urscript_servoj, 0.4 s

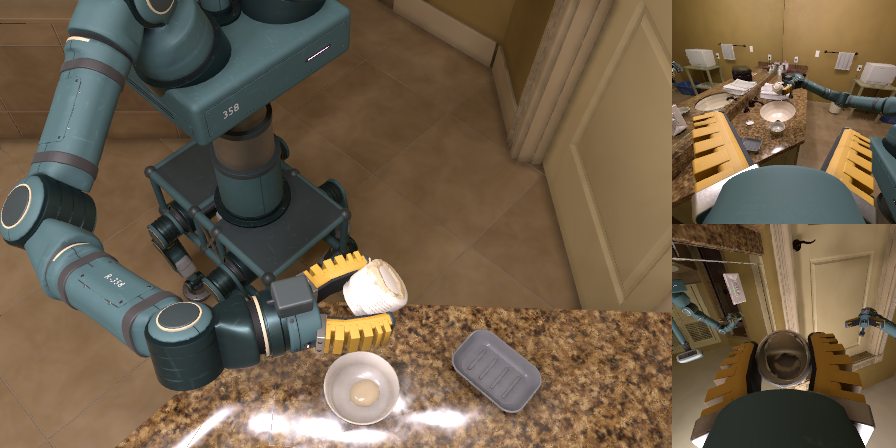R joints 66 94 108 80 135 -60 116, 654 -298 311, 46 88 -6, -89 46 0, 49. L joints 21 19 3 100 65 84 51, 539 195 471, 18 -98 -7, -98 -18 -11, 87. Torso joints 216. Camera 834 -550 890, -39 42 -82, 72 70 2
servoj([1.1457, 1.6472, 1.8915, 1.4044, 2.3494, -1.0501, 2.0250]) # right
rq_move(111) # right
servoj([0.3596, 0.3360, 0.0506, 1.7369, 1.1420, 1.4575, 0.8947]) # left
rq_move(1) # left
set_torso([0.216])

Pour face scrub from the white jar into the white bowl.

servoj([1.1767, 1.7952, 1.8247, 1.3381, 2.3248, -1.0802, 1.8423]) # right
rq_move(139) # right
servoj([0.3609, 0.3361, 0.0500, 1.7367, 1.1421, 1.4591, 0.8946]) # left
